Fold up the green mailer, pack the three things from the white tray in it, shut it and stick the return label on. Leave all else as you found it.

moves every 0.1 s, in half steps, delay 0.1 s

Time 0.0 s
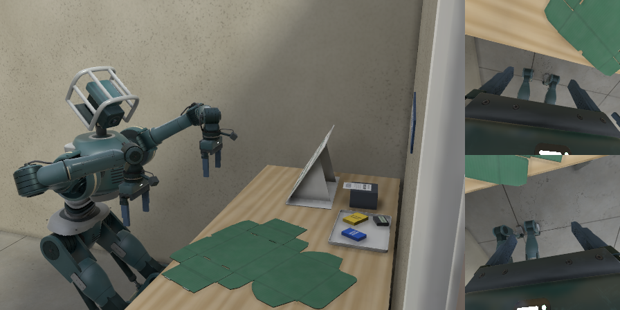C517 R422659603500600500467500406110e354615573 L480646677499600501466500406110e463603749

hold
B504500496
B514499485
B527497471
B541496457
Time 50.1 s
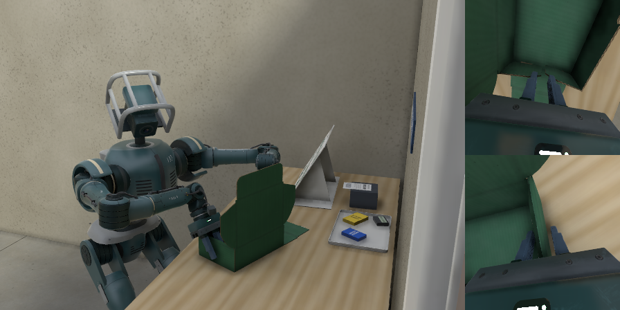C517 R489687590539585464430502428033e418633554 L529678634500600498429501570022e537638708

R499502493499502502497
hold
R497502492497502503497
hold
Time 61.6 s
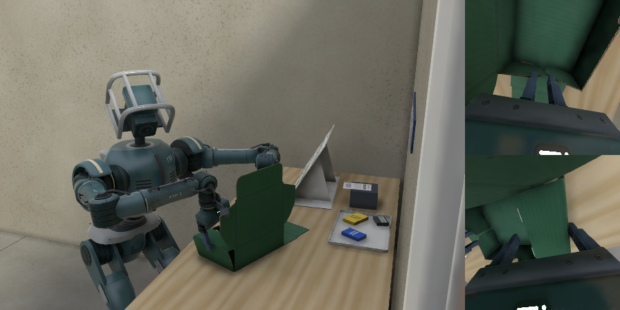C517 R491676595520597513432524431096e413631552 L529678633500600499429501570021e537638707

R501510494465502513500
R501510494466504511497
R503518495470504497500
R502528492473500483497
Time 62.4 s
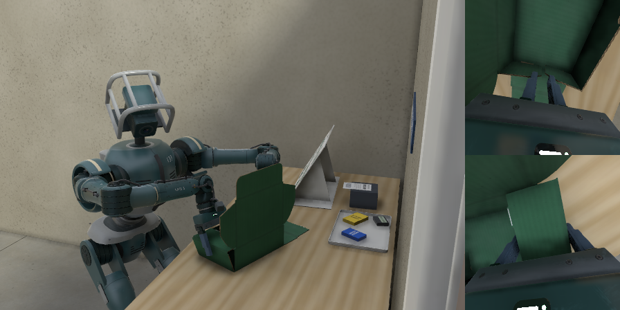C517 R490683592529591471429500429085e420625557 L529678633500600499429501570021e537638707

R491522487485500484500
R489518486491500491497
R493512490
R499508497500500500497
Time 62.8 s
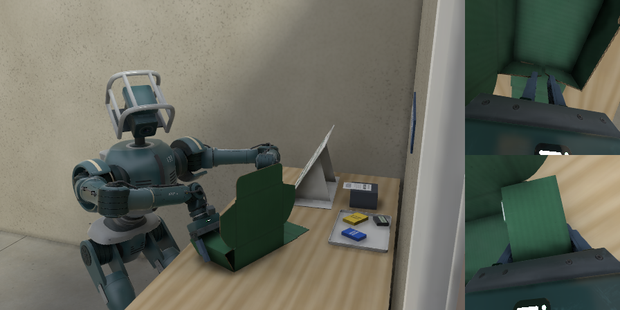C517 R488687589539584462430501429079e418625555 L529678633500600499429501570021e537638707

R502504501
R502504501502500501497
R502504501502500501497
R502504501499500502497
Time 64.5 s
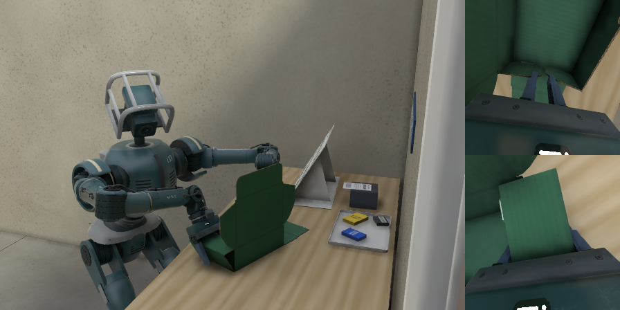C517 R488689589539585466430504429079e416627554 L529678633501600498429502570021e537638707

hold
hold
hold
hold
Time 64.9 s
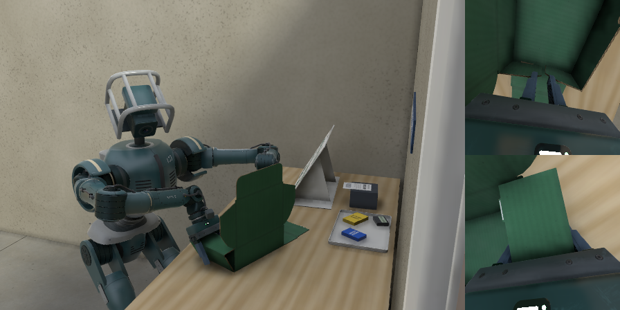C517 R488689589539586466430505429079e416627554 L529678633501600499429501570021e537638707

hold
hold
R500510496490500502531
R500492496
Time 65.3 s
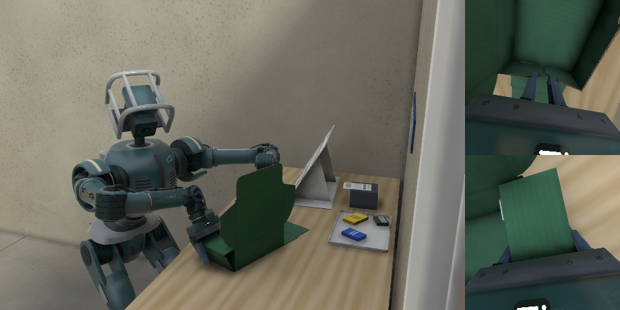C517 R488689589539586466430505429079e416627554 L529678633501600499429501570021e537638707

R502488496
R503490497495498502500 L505526503502500501510
R503492497512498512500 L505522503
R501486498530498521500 L504520502
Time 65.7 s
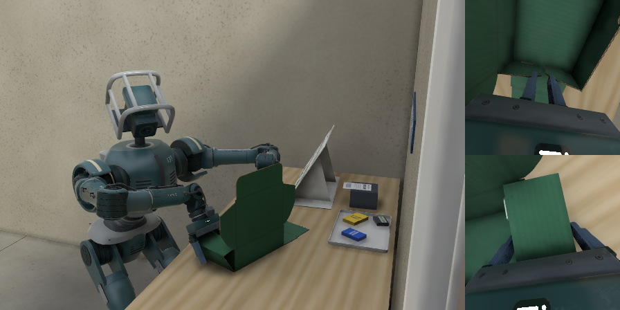C517 R488687589538585464430501429109e417626555 L529678633500600498429501570025e537638707

R497482501539498525500e475500486
R498478504542496524500e482498492
R498476504542496524500e486508491
R498478504543496522500e491520491
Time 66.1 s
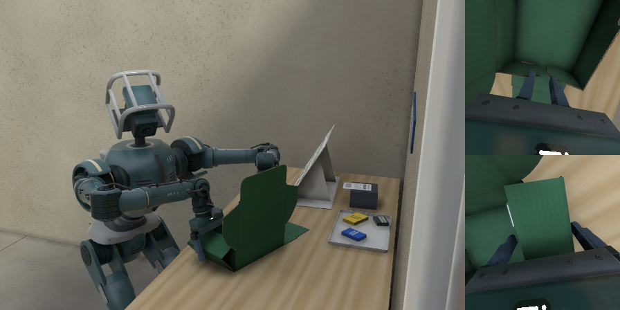C517 R487683590524596488430508429110e413626553 L529677633500600498429502570029e537638707

R497480501541496506500e473526483
R496480498542498486500e444530474
R497482497539500474500
R499482497537500468500
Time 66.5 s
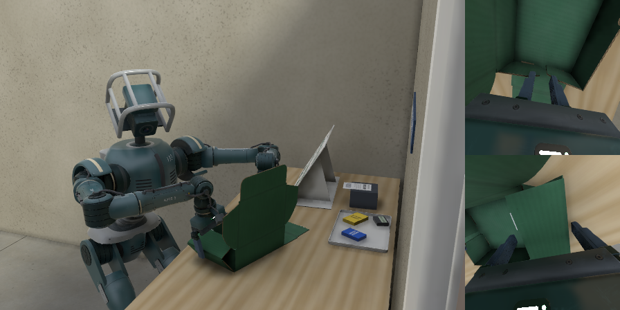C517 R486678590520596518432527432110e407631549 L529677633500600498429502570029e537638707

R499480497536498466500 L504524502
R498482495532500469500
R500488496520500481500
R503498499508500493500
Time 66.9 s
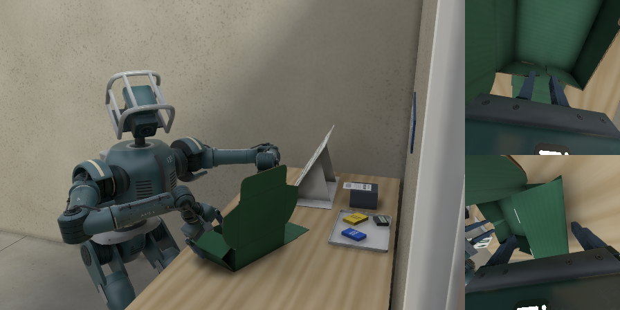C517 R485673589541581541443558442110e392640545 L529677633500600498429502570029e537638707

hold
R503504499
hold
hold
R513498510499500502465
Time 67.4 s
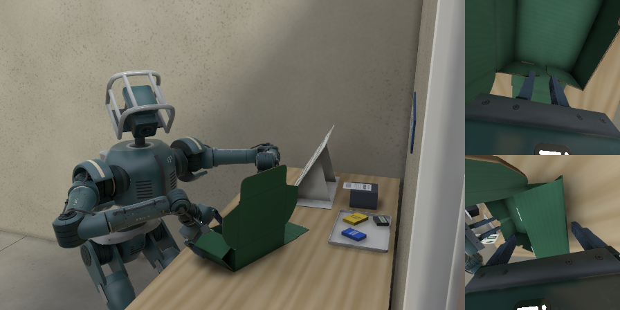C517 R485673589544578544445562444110e390641545 L529677633500600498429502570029e537638707

R524496520497500503460
R529502522492500507460
R525510518488500512466
R516514512483500518500
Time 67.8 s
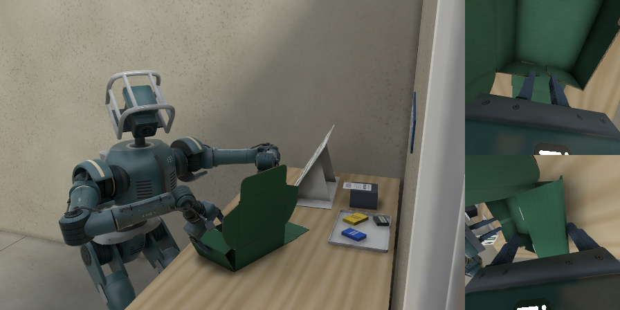C517 R489672592542581541443559443091e395640546 L529677633500600498429502570029e537638707

R508514506477502520477
R504512500474502519500
R503510499473502516500e538458518
R503508499471502515500e539456520
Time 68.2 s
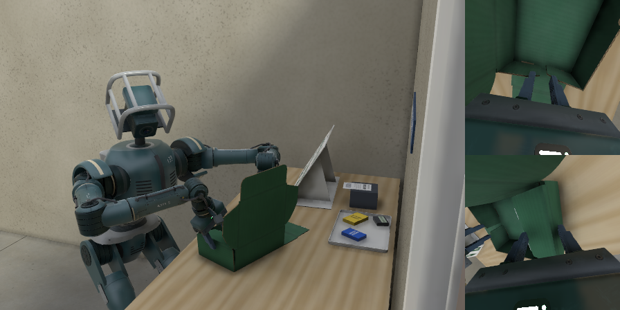C517 R490675594531591528436541435059e405634549 L529677633500600498429502570029e537638707

R504508500471502515500e539466520
R505508498471504515500e542472524
R503510497472504513500e541474526
R503510497471502515500e540474527
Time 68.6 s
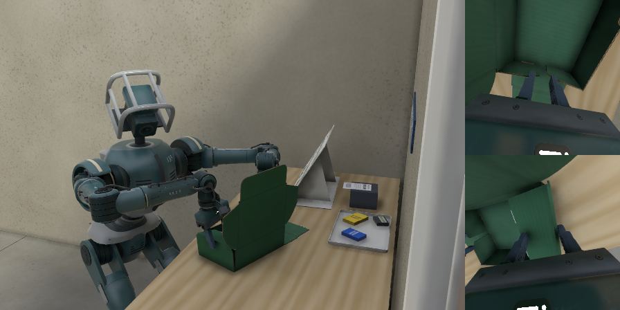C517 R491676594521598507431520430059e414626553 L529677633500600498429502570029e537638707

R503506499472502513500e539474529
R503504499
R503504499494500504500
hold
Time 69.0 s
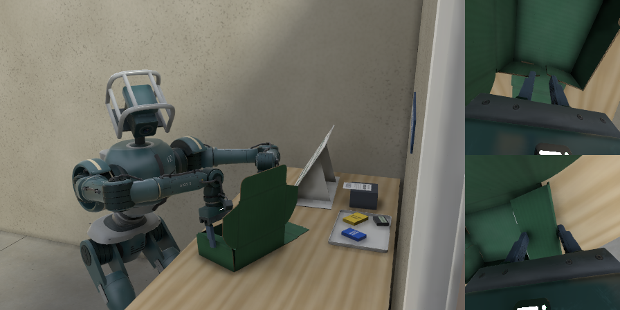C517 R491677594513599489429501429059e421621558 L529677633500600498429502570029e537638707

hold
R503514497490500489497
R504526495481500480497
R503532495476500476497
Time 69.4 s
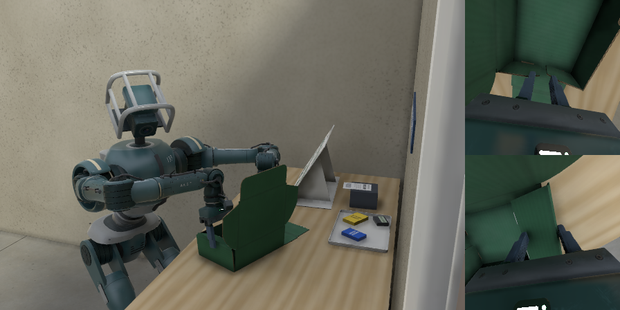C517 R491678593515598486429500429057e421621558 L529677633500600498429502570029e537638707

R502530492476500476500
R499528488476500476497
R496526485479500479500e495498497
R491522485485498484497
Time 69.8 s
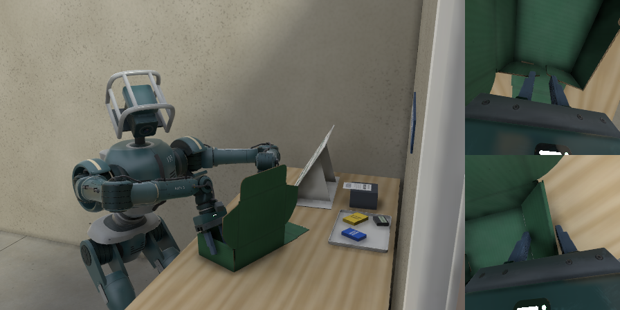C517 R491684592532590469429501429051e420622557 L529677633500600498429502570029e537638707

R489518486493500492500
R492512490496500498497
hold
R501504498499500502497
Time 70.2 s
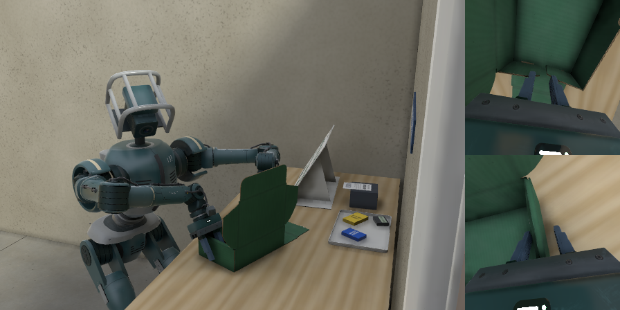C517 R489687589539584463430501429045e418622556 L529677633500600498429502570029e537638707

hold
R501502498500500500497
hold
R501502498500500500497
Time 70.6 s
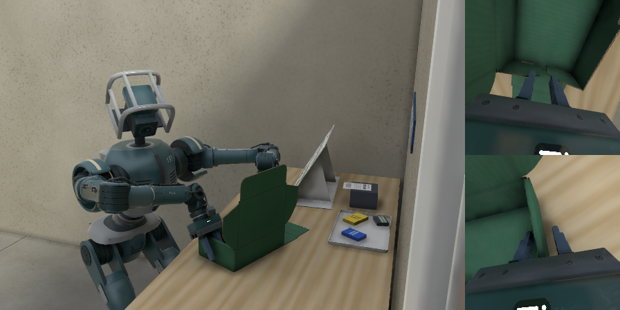C517 R489687589539584463430501429040e418622556 L529677633500600498429502570029e537638707

hold
R503504499499500502497
hold
R503502499500500500497
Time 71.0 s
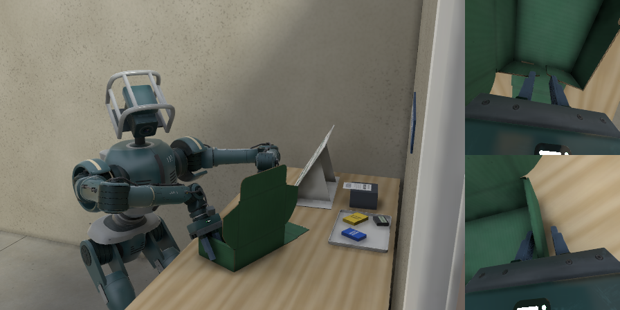C517 R488687589538584462429501429034e418622556 L529677633500600498429502570029e537638707

hold
R503502499500500500497
hold
R501502498500500500497
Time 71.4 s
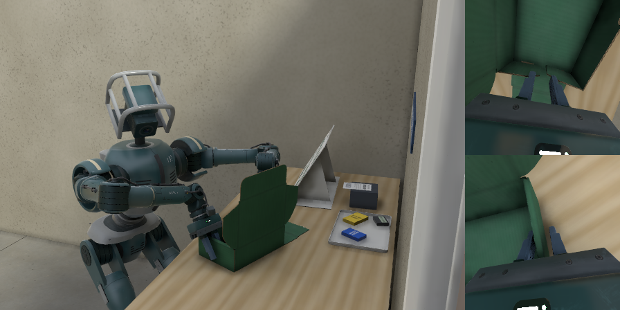C517 R489687589539584463429501429028e418622556 L529677633500600498429502570029e537638707

hold
R501502498500500500497
hold
R501502498499500502497
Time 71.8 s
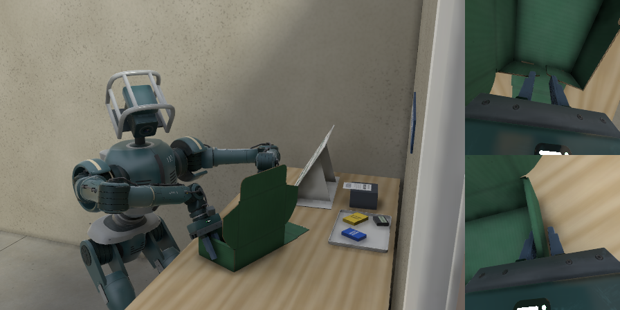C517 R489687589539584463430501429023e418622556 L529677633500600498429502570029e537638707

hold
R501502498499500502497
hold
R502502496500500500497
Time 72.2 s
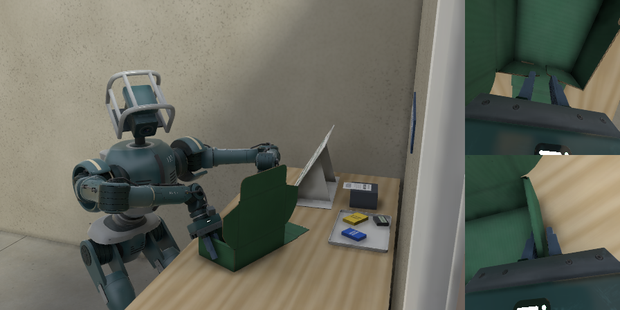C517 R489687589539584463430501429018e418622556 L529677633500600498429502570029e537638707

hold
R500502496499500502497
hold
R500502496499502502497
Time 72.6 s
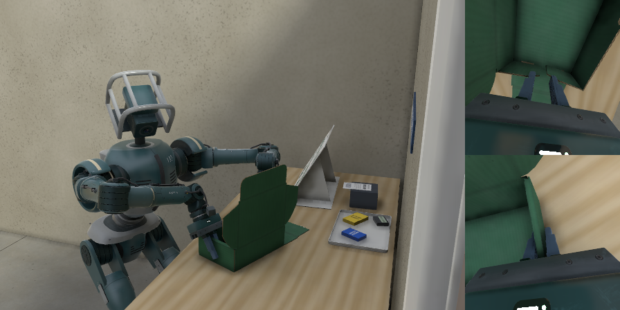C517 R489687589539585463430501429013e418622556 L529677633500600498429502570029e537638707

hold
R500502496498502499497
hold
hold
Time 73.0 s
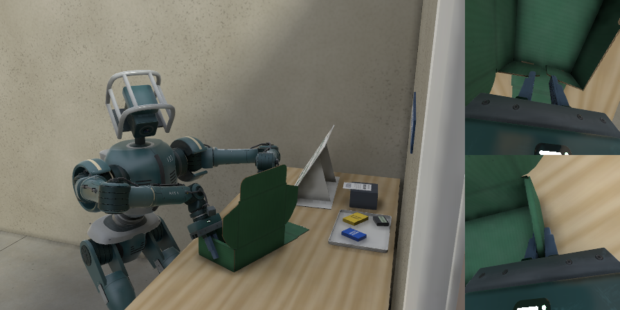C517 R489688590539585463430501429009e418622556 L529677633500600498429502570029e537638707

R500502496499500502500
R500502496499500502497
hold
R500508496
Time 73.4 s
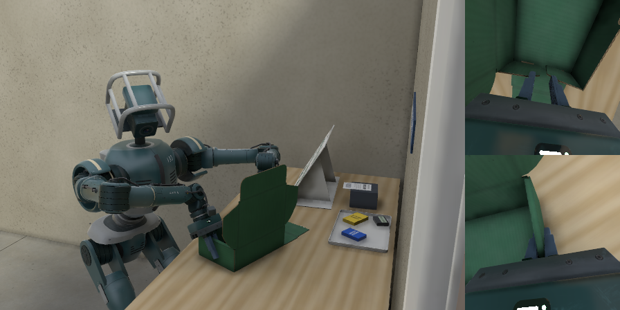C517 R489688590538585463430500429009e418622556 L529677633500600498429502570029e537638707

R500514496
R500522496
R500528496
R500536496
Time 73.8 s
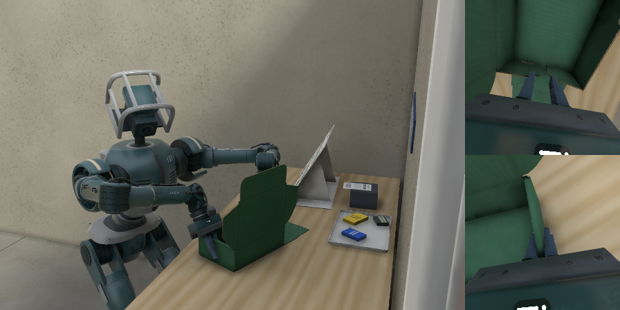C517 R489688590538584463430501429009e418623556 L529677633501600498429502570029e537638707

R500542496
hold
hold
hold
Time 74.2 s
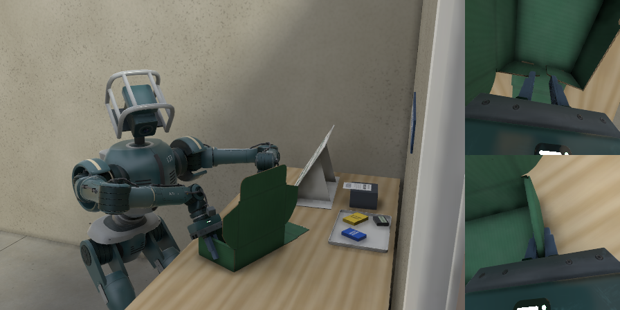C517 R489688589539584462430501429009e419623556 L529677633501600498429502570029e537638707

hold
hold
R500546496
R499548497
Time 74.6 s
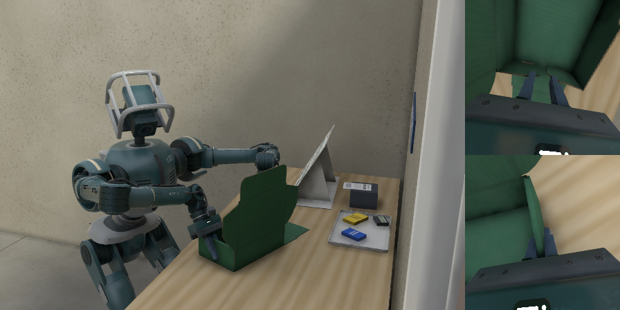C517 R489688589539584462430501429009e419623556 L529677633501600498429502570029e537638707

R499540497
R499530497501500503506
R500538496e504510500
R500544496500500500510
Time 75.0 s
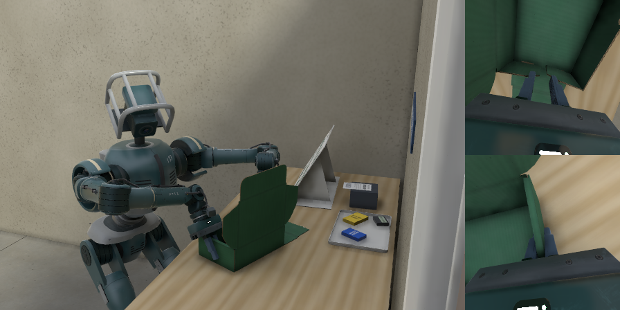C517 R489688589539584463430501429009e419624556 L529677633501600498429502570029e537638707

R500536496500500500503
R500522496
R501530494
R501536494
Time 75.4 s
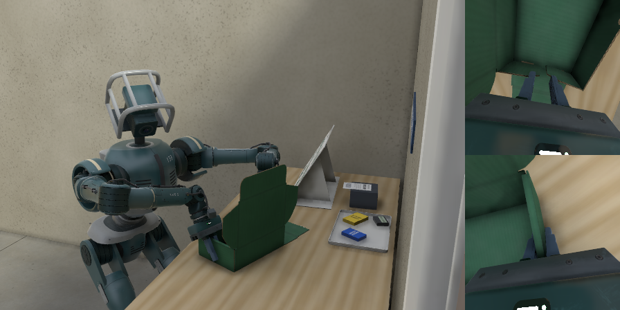C517 R489689590537586465430502429013e418623556 L529677634500600498429502570029e537638707

R501530494
R501520494
R502516492
L504524502
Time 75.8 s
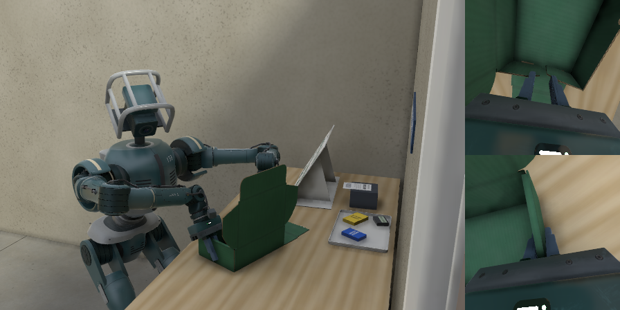C517 R488689590537586465430502429013e418624556 L529677634500600498429502570029e537638707

hold
hold
R501494494496500498513
R501470494497500501500
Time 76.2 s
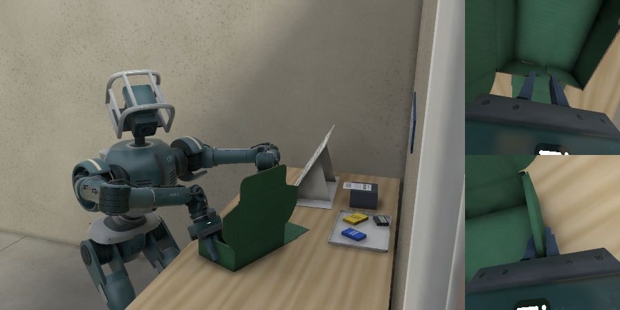C517 R489689590538585464429501429013e418624556 L529677634500600498429502570029e537638707

R501444498509500509500e488466503
R500430504521500521500
R498426508529500529500
R498438508530500531500
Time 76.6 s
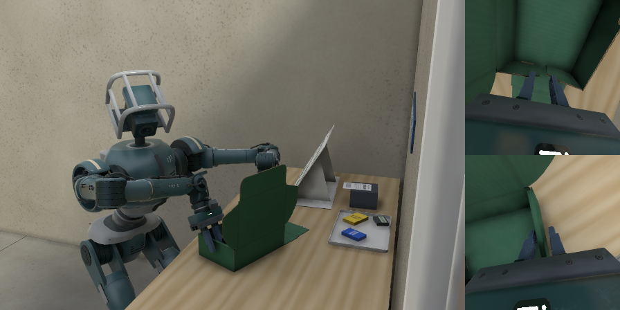C517 R488679589531590470429500429026e416618556 L529677633500600498429501570029e537638708

R499462506522500532500
R501488503515502534500
R504502502512502536500
R504504500511502534497
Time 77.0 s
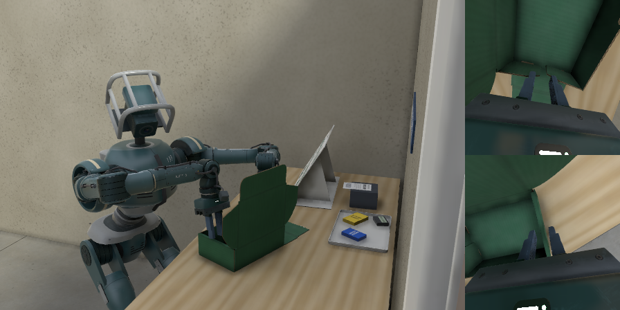C517 R487670591508599486429496429026e419616559 L529677633500600498429501570029e537638708

R503504499508502521500
R501504498503500508497
R503504499499500502497
R503504499498500499497
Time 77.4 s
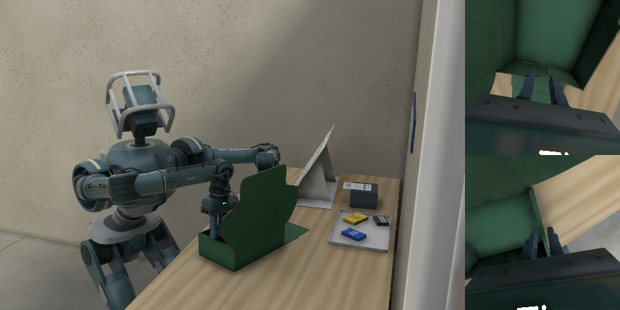C517 R487670591492599492430489430021e425617562 L529677633500600498429501570029e537638708

R503504499500500500497
R503502499500500500497
R503502499500500500497
R503502499500500500497
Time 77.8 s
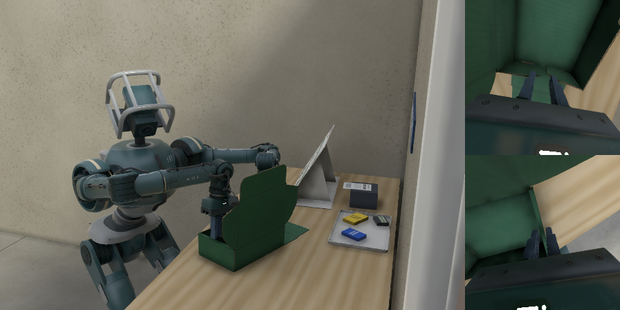C517 R487670591492599491430488429015e425618562 L529677633500600498429501570029e537638708

R503502499500500500497
R503502499500500500497
hold
R503502499500500500497
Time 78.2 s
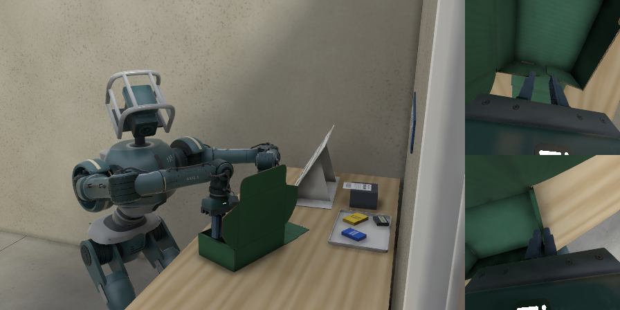C517 R487670591493599491430488429008e425617562 L529677633500600498429501570029e537638708

hold
L504524502504500502491
R502510501 L503506503
R502522501 L504476506504498502473
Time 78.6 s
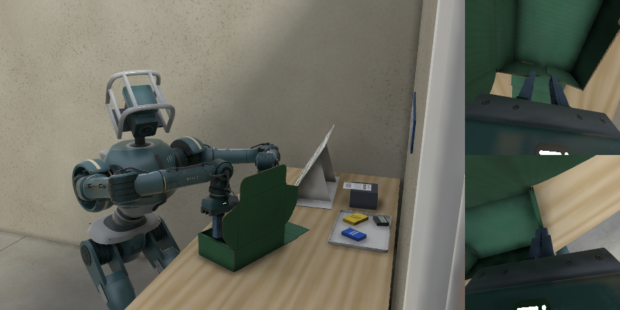C517 R488670591493599491430489429000e425617562 L529677634500600498428501570027e537638707

R500530500 L511458514502480501500
R499530502e503506499 L525462527500458500500
R499532502 L535480538500442500500
R500542500 L541494541500436500500
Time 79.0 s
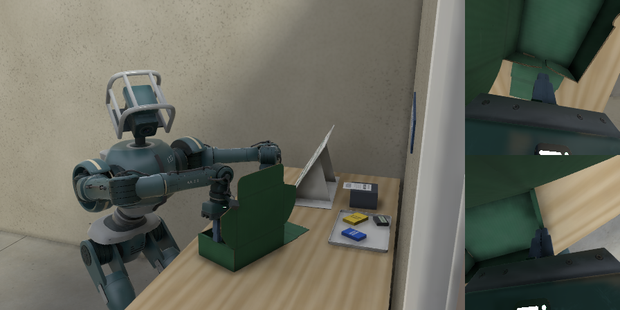C517 R488674591493599491430489430000e425619562 L531671637500600500419500559000e537636709

R498540499501500503500 L541500539500434500500
R498528499 L545504541500434500500
R498522499 L549506542501434498500
L550508545502434496500
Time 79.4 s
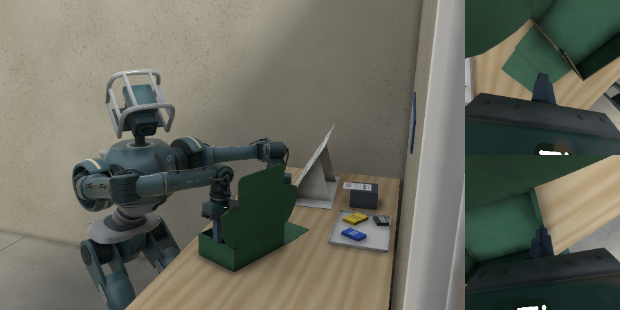C517 R488674591493599491430488430000e425619562 L540670646500600499401500515000e536636718

L549512547502434496500
L552518550503434495500e489500539
L554524554503434495500e488500541
L556524555503436495500
